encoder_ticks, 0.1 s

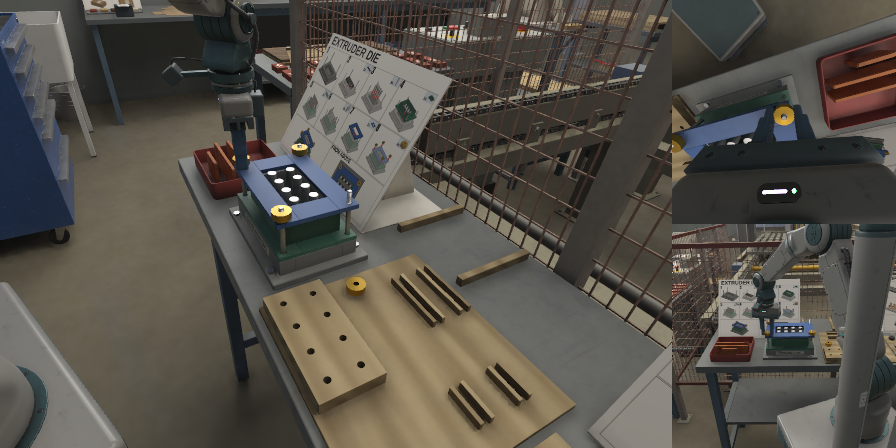R joints -9 24 8 103 -4 53 52, 531 130 115, 0 0 -100, 55 84 0, 27. Torso joints 502. Base. Camera 143 -403 427, 64 51 -57, 65 -76 3
1943,2317,2136,3224,2006,2654,2639,27,502,0,0,2048

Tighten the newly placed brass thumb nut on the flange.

1944,2317,2138,3224,2005,2653,2630,41,502,0,0,2048
